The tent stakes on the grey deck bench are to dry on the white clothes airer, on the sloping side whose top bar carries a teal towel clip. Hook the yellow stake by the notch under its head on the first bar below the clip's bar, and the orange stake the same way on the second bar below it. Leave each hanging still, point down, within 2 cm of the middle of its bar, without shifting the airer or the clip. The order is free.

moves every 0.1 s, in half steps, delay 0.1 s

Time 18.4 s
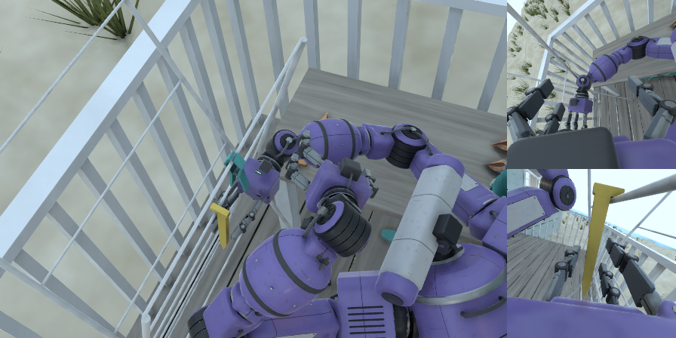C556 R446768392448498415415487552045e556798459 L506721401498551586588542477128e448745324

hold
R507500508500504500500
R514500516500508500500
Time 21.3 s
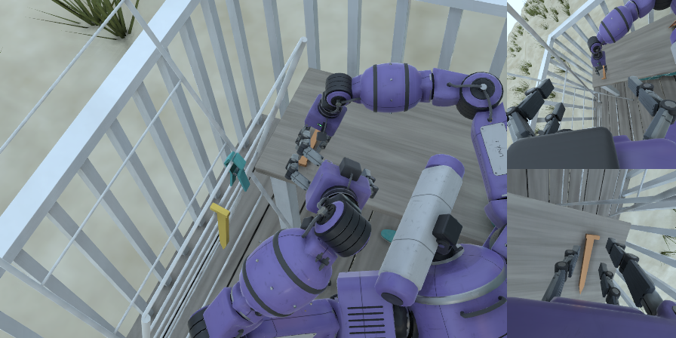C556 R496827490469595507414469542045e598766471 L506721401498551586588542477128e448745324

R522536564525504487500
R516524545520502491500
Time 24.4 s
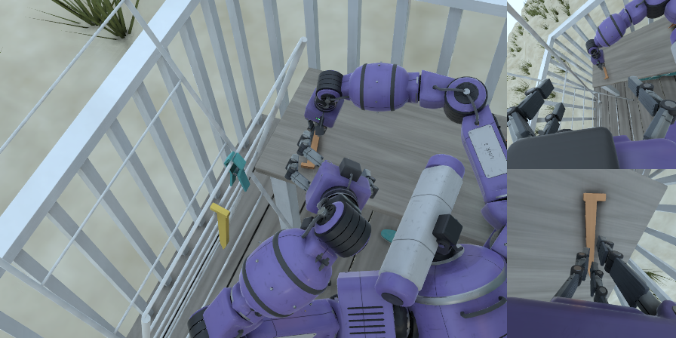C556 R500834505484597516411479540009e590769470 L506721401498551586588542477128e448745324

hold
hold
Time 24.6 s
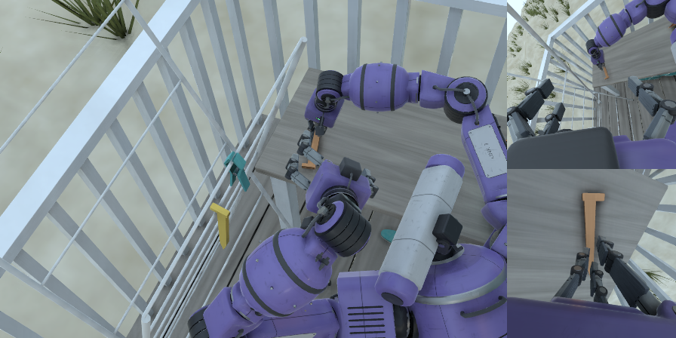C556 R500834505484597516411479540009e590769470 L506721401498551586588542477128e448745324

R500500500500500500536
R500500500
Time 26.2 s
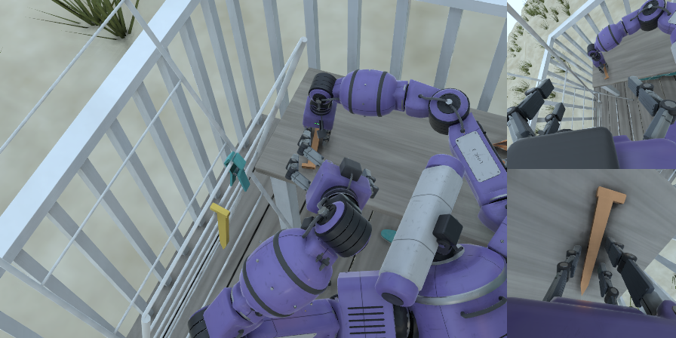C556 R498848507489599504403488521036e582779471 L506721401498551586588542477128e448745324

R500504500500500500477
hold
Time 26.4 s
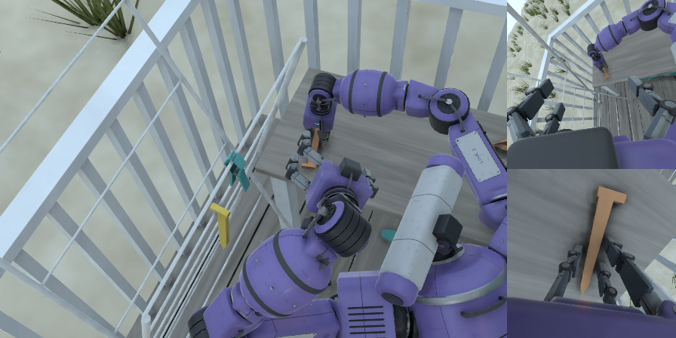C556 R498848507489599504403488521034e582779471 L506721401498551586588542477128e448745324

hold
hold
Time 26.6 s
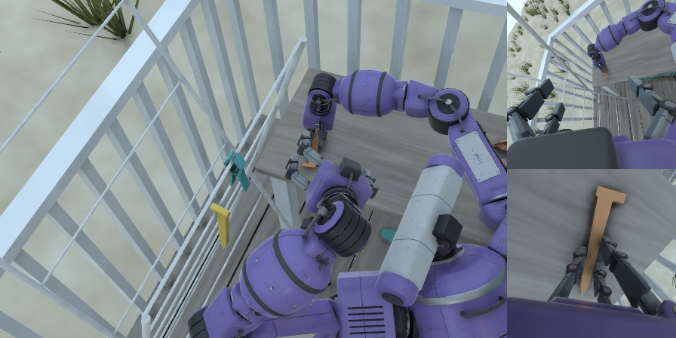C556 R498848507489599504403488520020e582779471 L506721401498551586588542477128e448745324

hold
R500492500
R503476497501500502490
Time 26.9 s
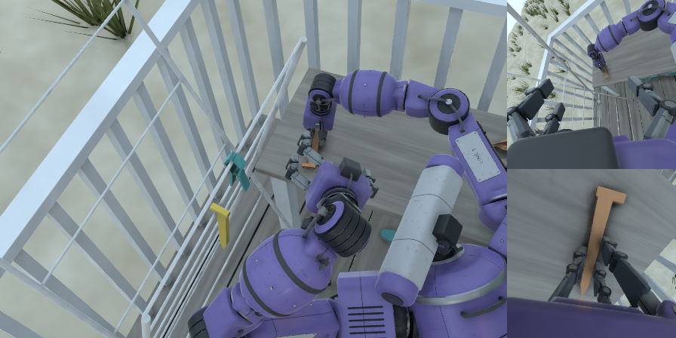C556 R498848507489599504403488520020e582779471 L506721401498551586588542477128e448745324

R509450490508502504500
R517426481518502509500
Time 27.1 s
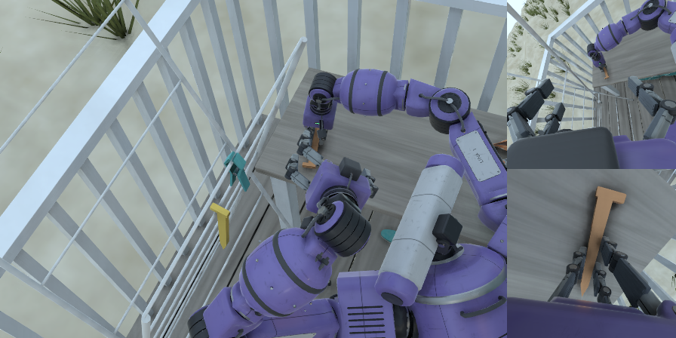C556 R498847507489599504403488521019e583778471 L506721401498551586588542477128e448745324

R513436483516502509500
R507470491506500504500
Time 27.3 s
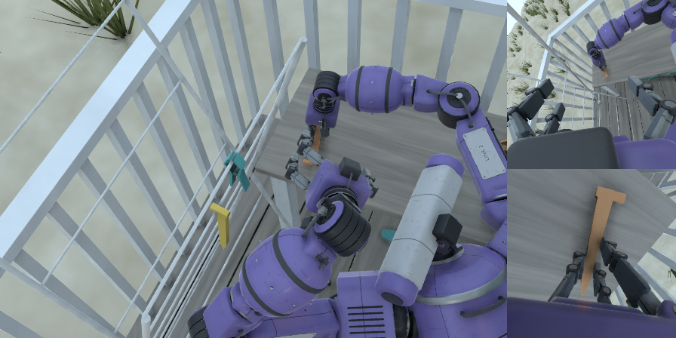C556 R500841505487599509403485521019e589772471 L506721401498551586588542477128e448745324

hold
R499502503
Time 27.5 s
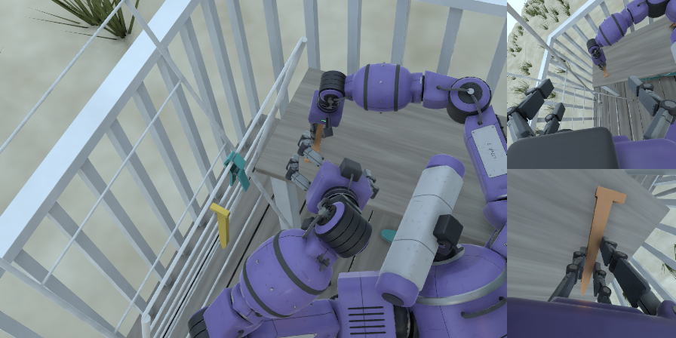C556 R501834503483597515404480520019e592770471 L506721401498551586588542477128e448745324

hold
hold
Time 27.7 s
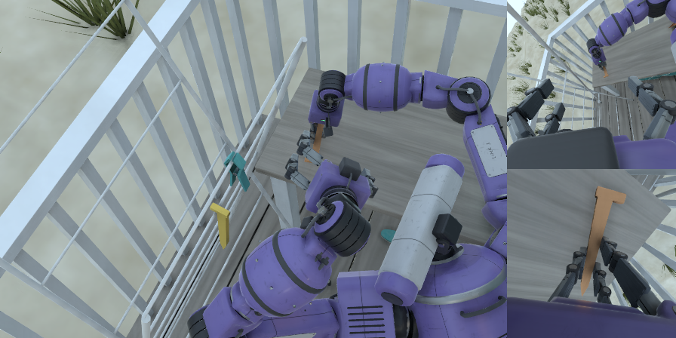C556 R501834504484598514404481520019e592770471 L506721401498551586588542477128e448745324

hold
R491494480492500503500e495490498
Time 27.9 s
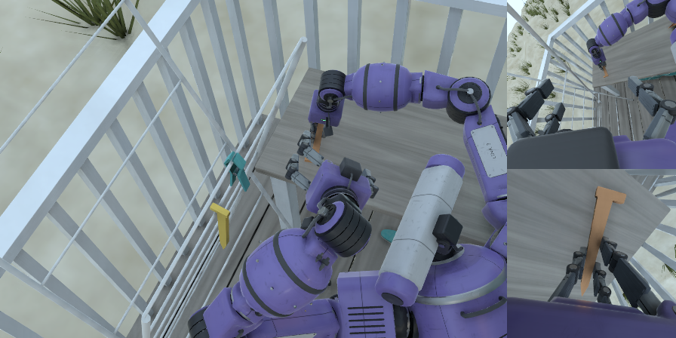C556 R501834503483598514404481520019e592770471 L506721401498551586588542477128e448745324

R480484456483502506500e493496498
R470476438473502507500e491506499
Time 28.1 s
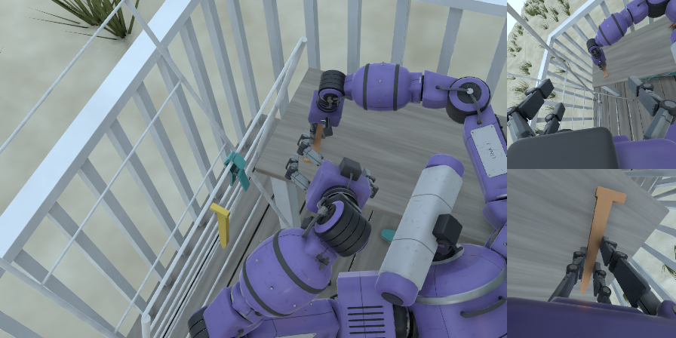C556 R500834502483598512404481521019e592769471 L506721401498551586588542477128e448745324

R465478425467502509500e483506500
R462478422465502510500
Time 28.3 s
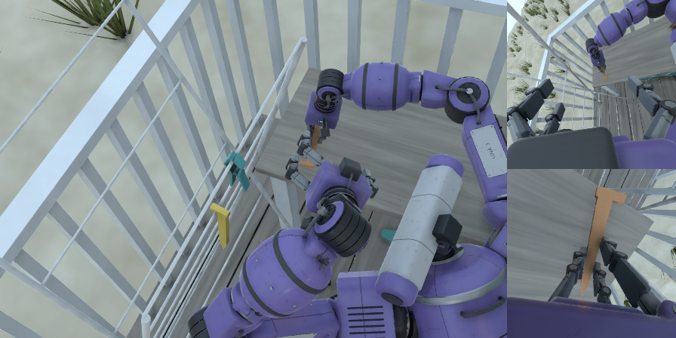C556 R497831495480598502405480523019e591770471 L506721401498551586588542477128e448745324

R462478420465500510500
R463482420463500511500
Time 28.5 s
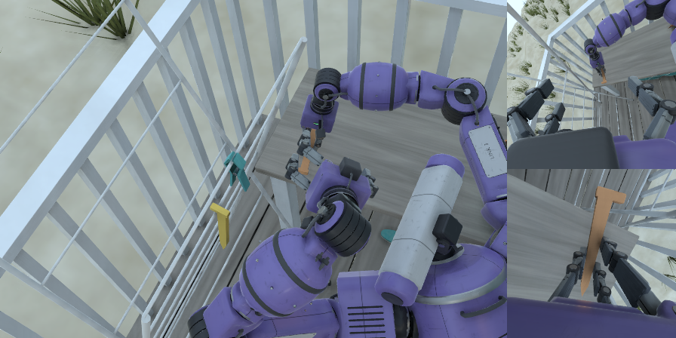C556 R493829486476597490406480527019e589770471 L506721401498551586588542477128e448745324

R462484420463502511500
R462486420464502513500
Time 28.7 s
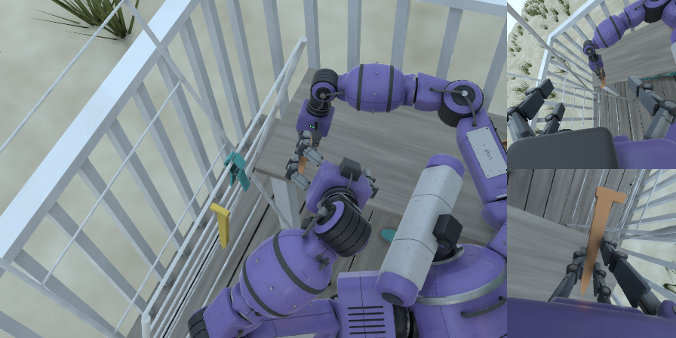C556 R489827477473593477407480529019e587773471 L506721401498551586588542477128e448745324

R460488421466502512500
R460490423465502510500
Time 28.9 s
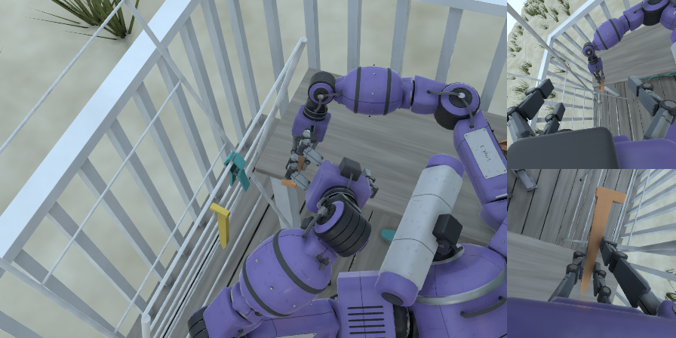C556 R484825468468588465408480533019e586776471 L506721401498551586588542477128e448745324

R460490421463502511500e485532501
R460494421464502513500
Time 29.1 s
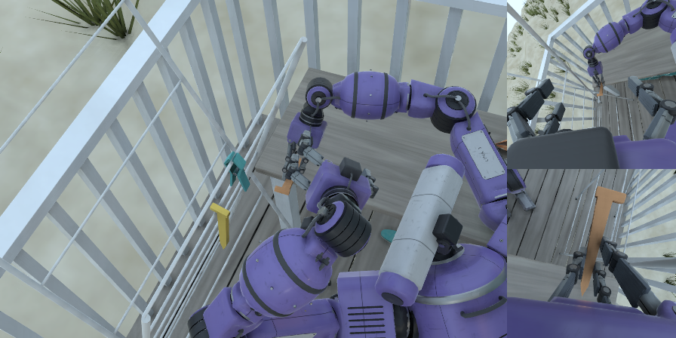C556 R480824460465582455409481536019e584779471 L506721401498551586588542477128e448745324

R458494423466502512500
R457496424465502510500
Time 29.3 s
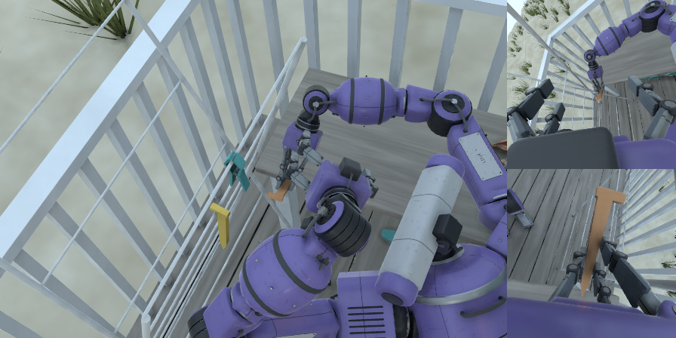C556 R475823451461573444410482539019e582783471 L506721401498551586588542477128e448745324

R454498423463500511500
R455500425463502511500
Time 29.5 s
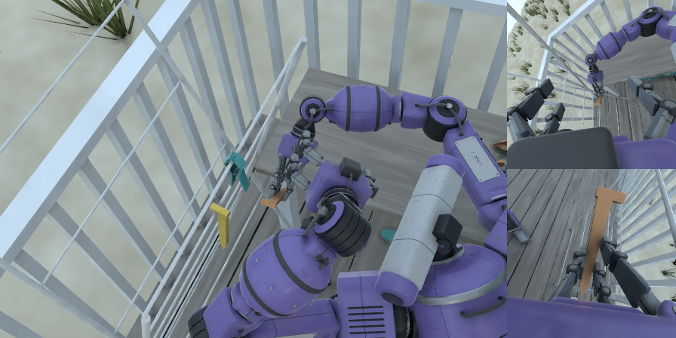C556 R471822442458564436411484542019e580788471 L506721401498551586588542477128e448745324

R453500427465502510500
R452500428465502510500e467558484
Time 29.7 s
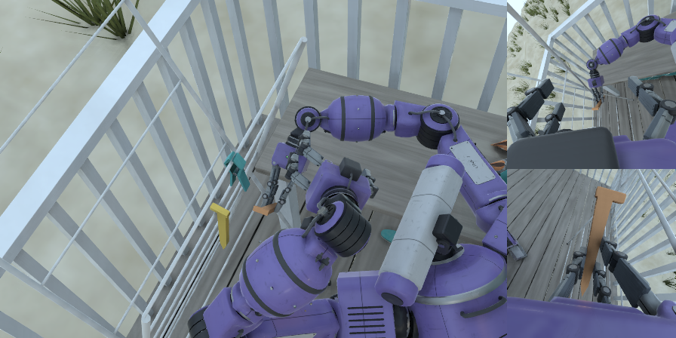C556 R467822436457556429411486544019e577795470 L506721401498551586588542477128e448745324

R449502427465502510500e463560479
R450504429465502510500e461566473
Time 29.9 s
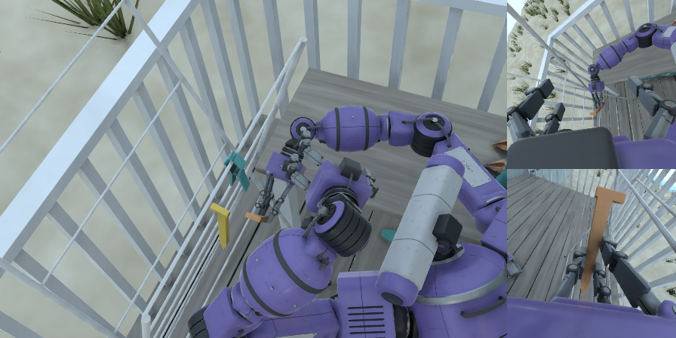C556 R462822428454544423412489546019e573801468 L506721401498551586588542477128e448745324

R448506429465502508500
R445504432465502508500
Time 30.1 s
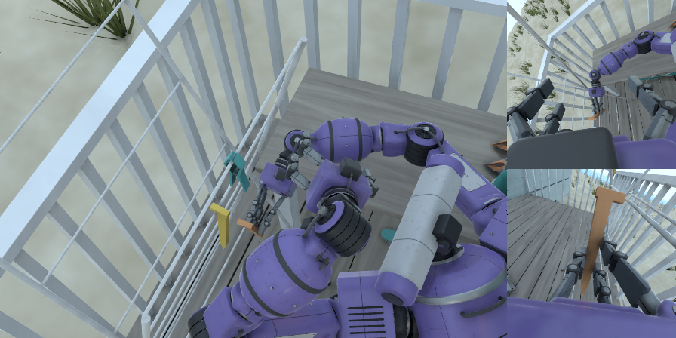C556 R454822418453529417412493548019e568808465 L506721401498551586588542477128e448745324

R445504434465502508500
R456504447470502506500
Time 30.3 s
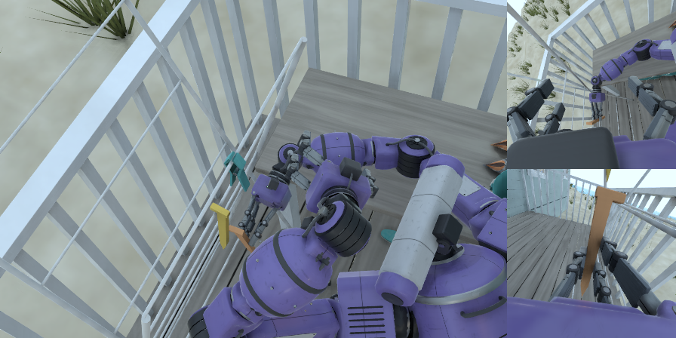C556 R448823410452516414413497549019e562816460 L506721401498551586588542477128e448745324

R468504462480502505500
R483502481
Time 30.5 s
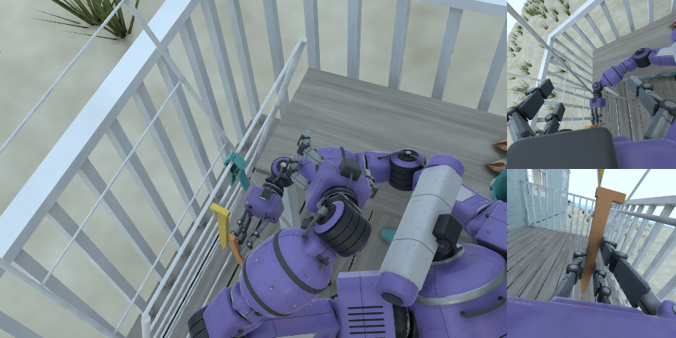C556 R443823404451504413413501549019e558823455 L506721401498551586588542477128e448745324

R495500493498500501500
hold
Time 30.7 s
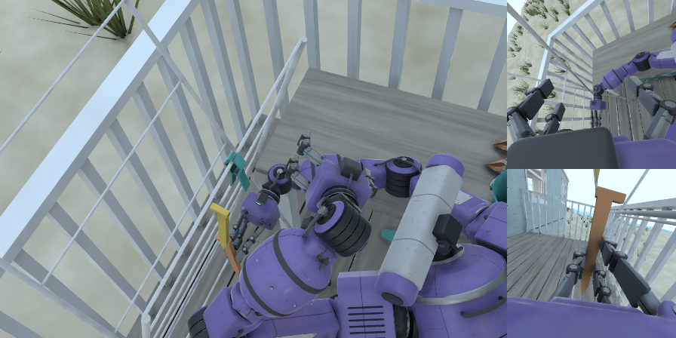C556 R441824401451501413413502549019e556825453 L506721401498551586588542477128e448745324

hold
R484500501499502498500
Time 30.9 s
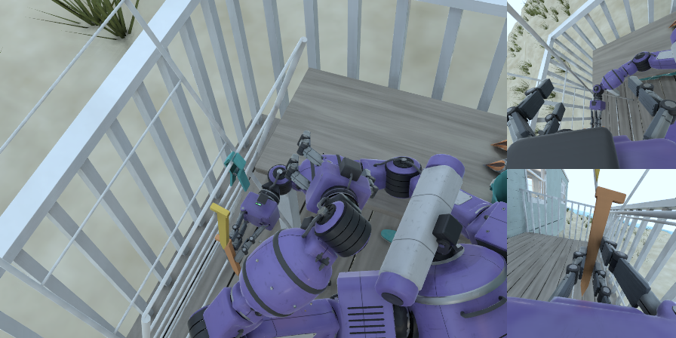C556 R441824401451500413413502549019e556825453 L506721401498551586588542477128e448745324

R466500501496502495500
R468500499496502495500
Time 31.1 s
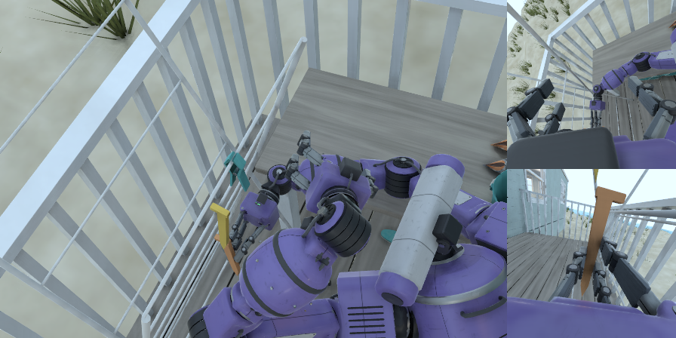C556 R440824401450500413413502550019e554825452 L506721401498551586588542477128e448745324

R477502500498504494500
R486504503
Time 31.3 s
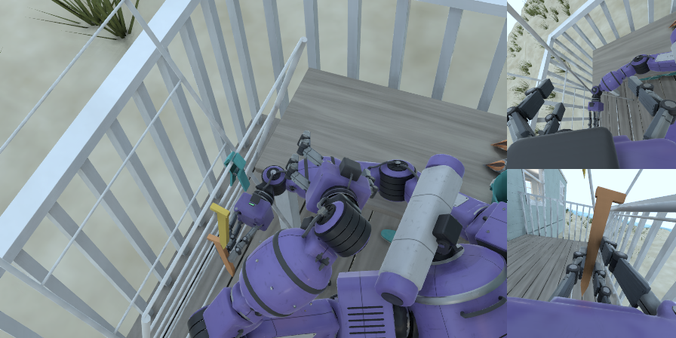C556 R436824401450500413413505550019e551824449 L506721401498551586588542477128e448745324

R492506503499500498510
R497504503500500500505
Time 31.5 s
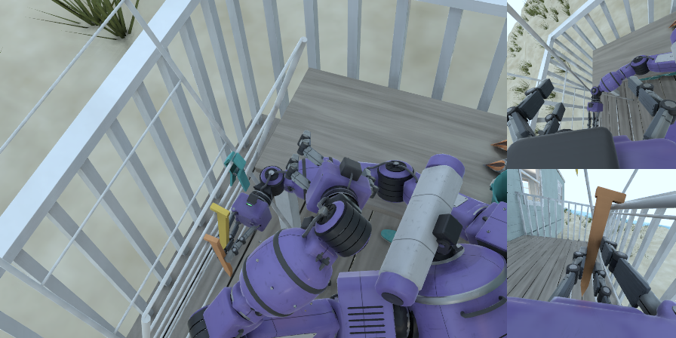C556 R434824402449501414414506551019e550823449 L506721401498551586588542477128e448745324

R501500502500500500500
hold
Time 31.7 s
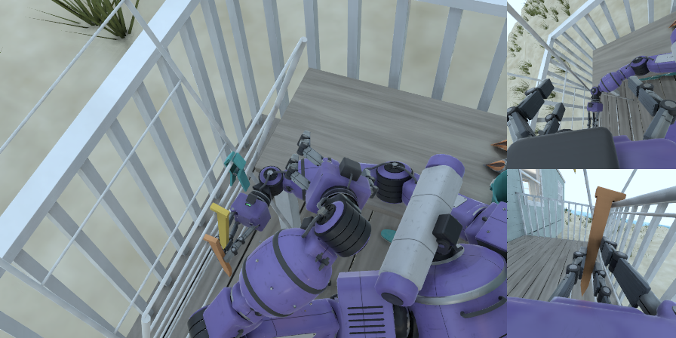C556 R434824402449500414414507551019e549823448 L506721401498551586588542477128e448745324

R499502498
R492502501
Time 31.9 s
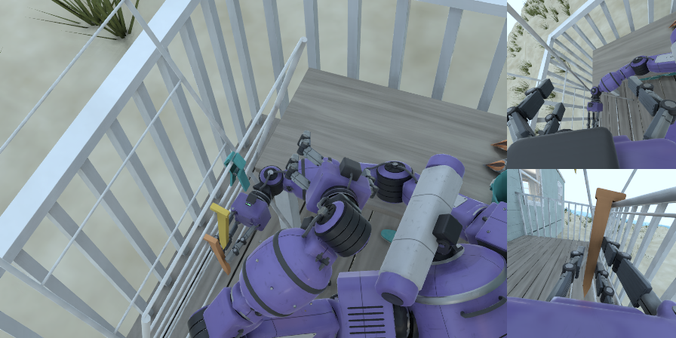C556 R434824402449501414414507551025e549823448 L506721401498551586588542477128e448745324

R487502505
R485500505
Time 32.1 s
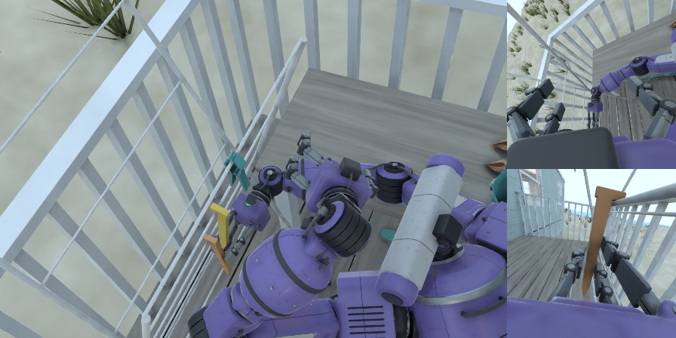C556 R433825402449501414414507551024e548823448 L506721401498551586588542477128e448745324

R487500506
hold
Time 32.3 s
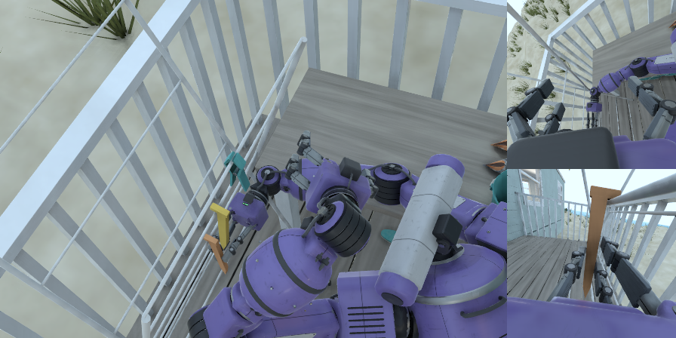C556 R431825403449500414414507551024e547823446 L506721401498551586588542477128e448745324

hold
R502500499500502500497
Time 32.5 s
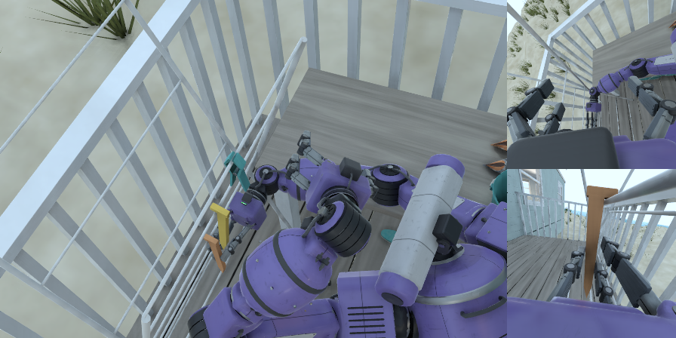C556 R431825403449500414414507550025e546822445 L506721401498551586588542477128e448745324

R506500498501502502496
R503502497502502506509
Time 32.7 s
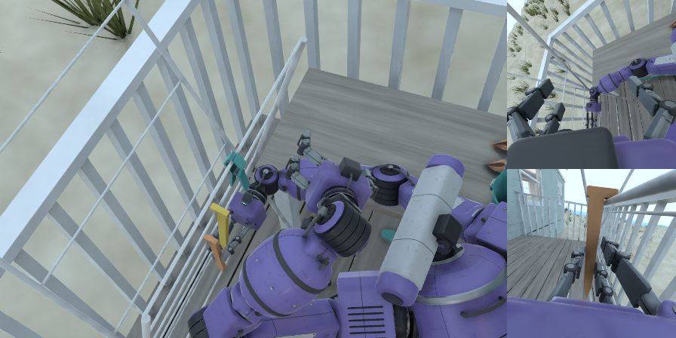C556 R431825403449500414414506551025e546822446 L506721401498551586588542477128e448745324

R499502498505502509510
R496500499506502511503
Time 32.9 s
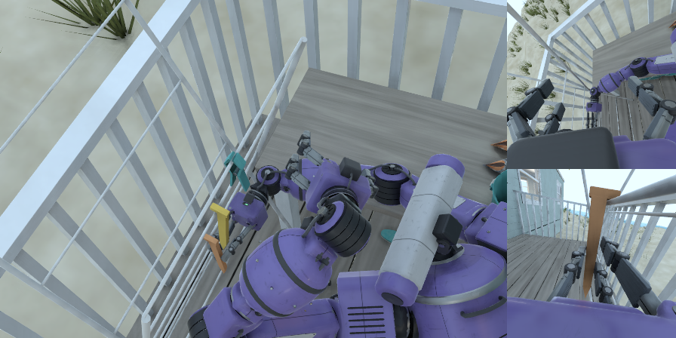C556 R431825403448500414414504552024e547823446 L506721401498551586588542477128e448745324

R493500505504504511500
R491502505504504511500
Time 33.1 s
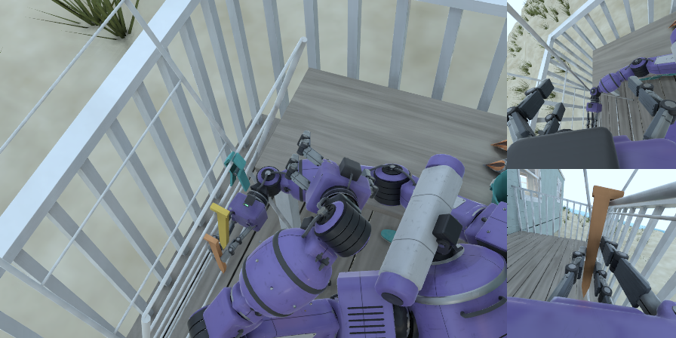C556 R431825403448500415415499552022e547824446 L506721401498551586588542477128e448745324

R492502503505502509500
R494500500505502507500
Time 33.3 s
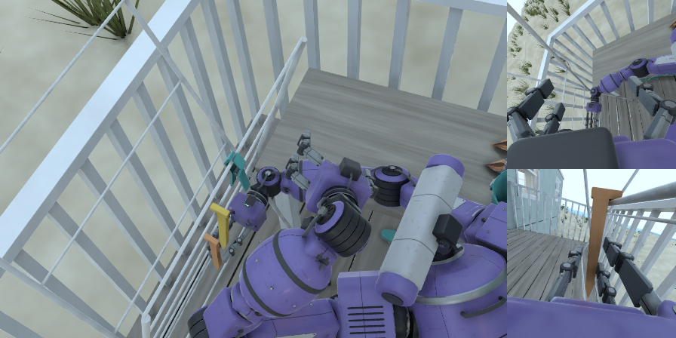C556 R430825403446499416416496554034e547825446 L506721401498551586588542477128e448745324

R496500501502502506500
R498500501502502506500
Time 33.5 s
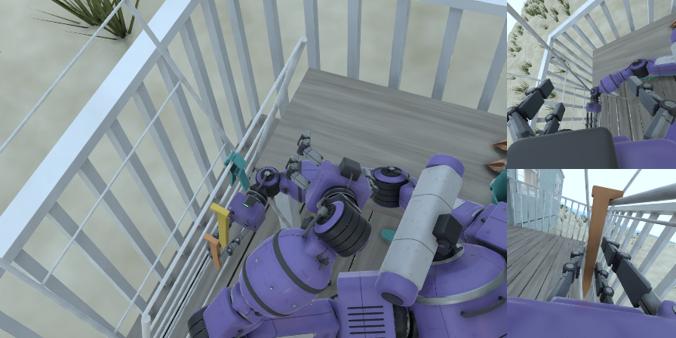C556 R429825403446499416416492554027e547825445 L506721401498551586588542477128e448745324

R496500501
R496500501501502504500
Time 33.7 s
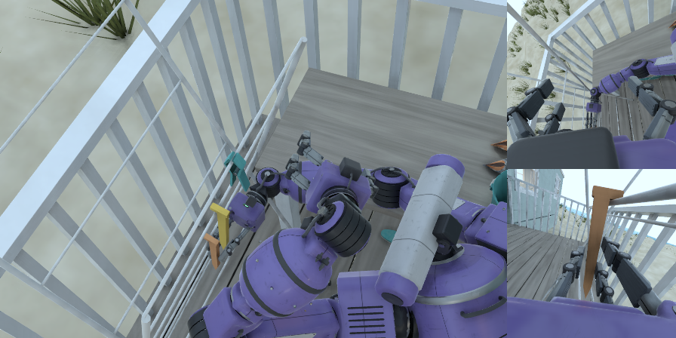C556 R429825403445498416417489555027e547825445 L506721401498551586588542477128e448745324

hold
hold
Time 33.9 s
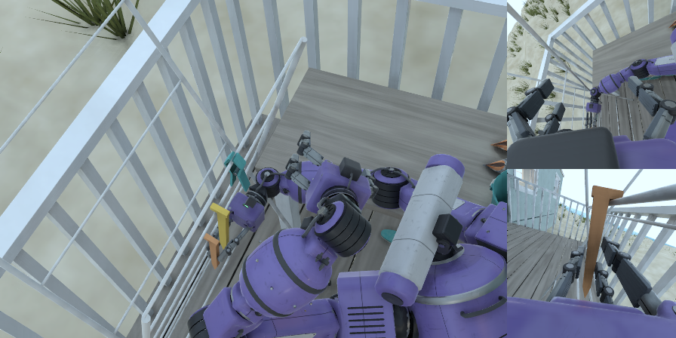C556 R429825404445498417417489555027e546825445 L506721401498551586588542477128e448745324

R501500502
hold
hold
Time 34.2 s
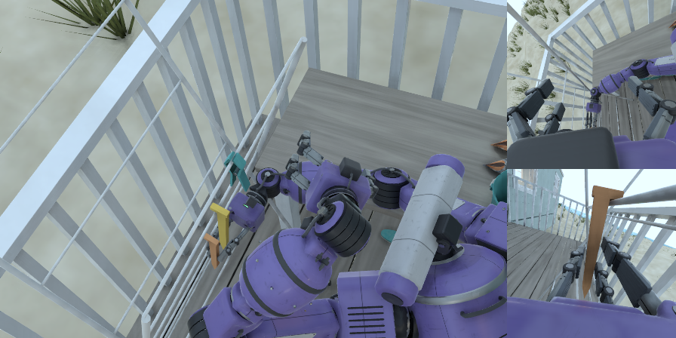C556 R429825404445498417418488555027e547826445 L506721401498551586588542477128e448745324

R500500500500500500518
hold
hold
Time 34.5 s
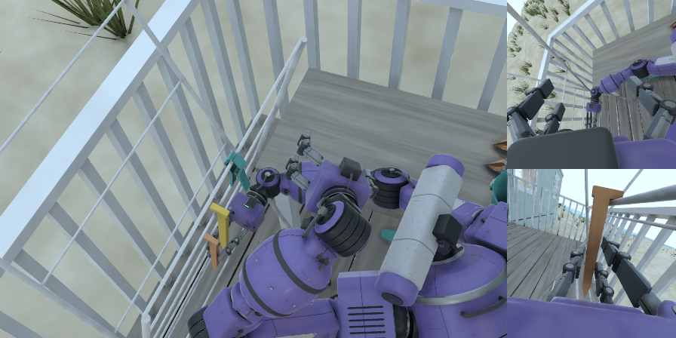C556 R429825404445498417418488555027e547826445 L506721401498551586588542477128e448745324

hold
hold
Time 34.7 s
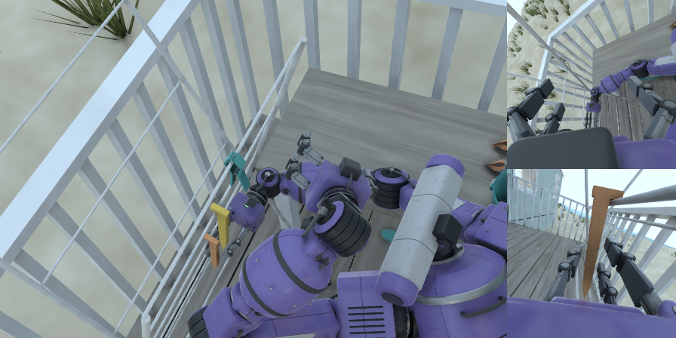C556 R429825404445498417418488555045e547826445 L506721401498551586588542477128e448745324

hold
R501500502
R505500507500502500500
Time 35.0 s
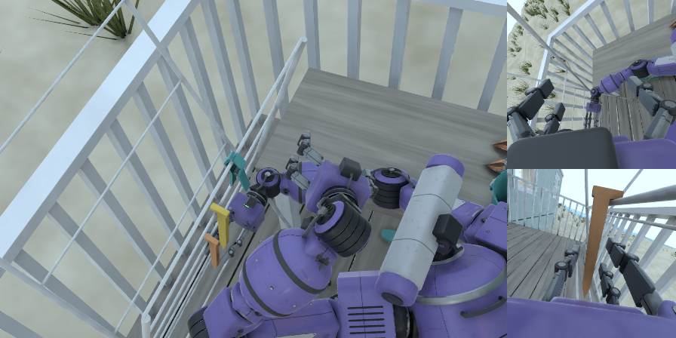C556 R429825404445498417418488555045e547826445 L506721401498551586588542477128e448745324

R512500515500504500500
R522500526498506501500e535508528
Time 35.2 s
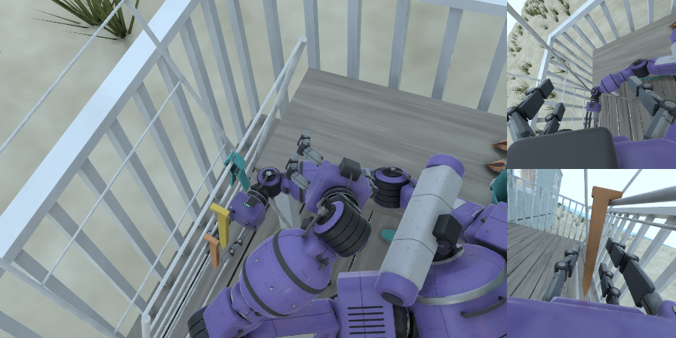C556 R429825405444498417418488556045e547826445 L506721401498551586588542477128e448745324

R533500533498508501500
R553496530504502501500
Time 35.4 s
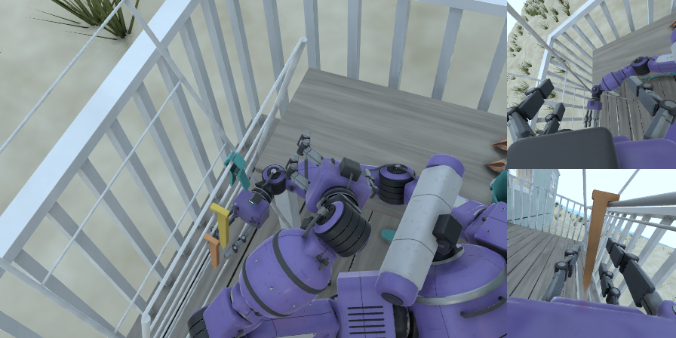C556 R431825407442498418419488558045e551827448 L506721401498551586588542477128e448745324

R571490522508494499500
R583486520508488499500
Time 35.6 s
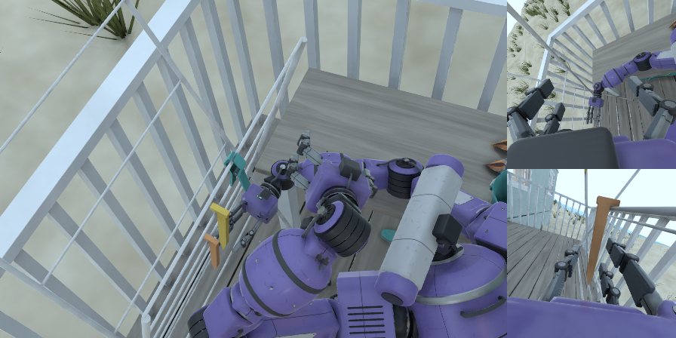C556 R439824411441499419420486558045e557827453 L506721401498551586588542477128e448745324

R588486520510486499500
R590484522509486497500e566474543
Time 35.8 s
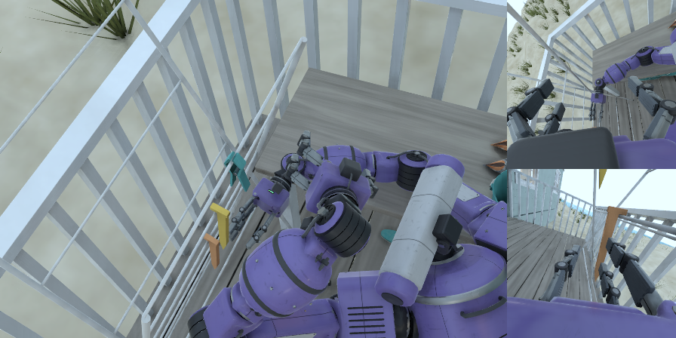C556 R448823413445502417418485555045e565827458 L506721401498551586588542477128e448745324

R588484520509486497500e562472538
R572488517508488499500e549480525
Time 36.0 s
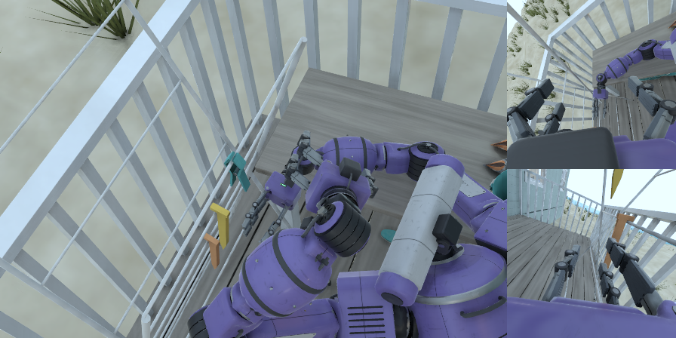C556 R458821416448506415415484550045e572824463 L506721401498551586588542477128e448745324

R551492512506492500500
R525496506502494499500
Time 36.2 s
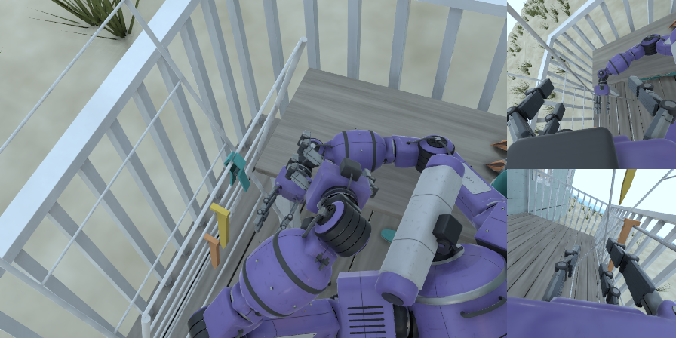C556 R465820417451509413413483547045e578822466 L506721401498551586588542477128e448745324

R509498501
hold
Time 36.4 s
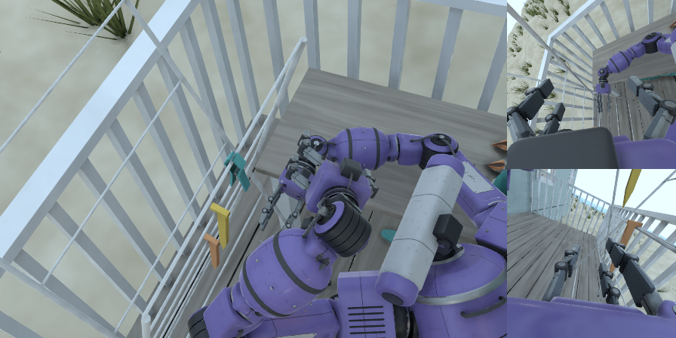C556 R467820418452510413413483546045e581821467 L506721401498551586588542477128e448745324

hold
hold
